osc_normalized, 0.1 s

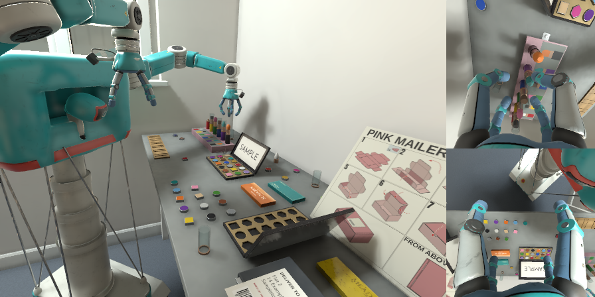R 289 26 306, 0 0 -100, 0 100 0, 126, tips 0 -73 123, 72 0 123, 0 72 123, -72 0 123. L 377 627 182, -1 2 -100, 20 -98 -3, 51, tips 0 32 123, 32 0 123, 0 -32 123, -33 0 123. Base. Camera 775 -503 402, -34 88 -33, 93 37 4

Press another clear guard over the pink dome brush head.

[0.000, 0.000, 0.000, 0.000, 0.000, 0.000, -1.00, 0.000, 0.000, 0.000, 0.000, 0.000, 0.000, 0.000, 0.000, 0.000, 0.000, 0.000, 0.000, -0.032, 0.142, -0.068, -0.009, -0.004, 0.148, 0.18, 0.000, 0.000, 0.000, 0.000, 0.000, 0.000, 0.000, 0.000, 0.000, 0.000, 0.000, 0.000, 0.000, 0.000, 0.000]
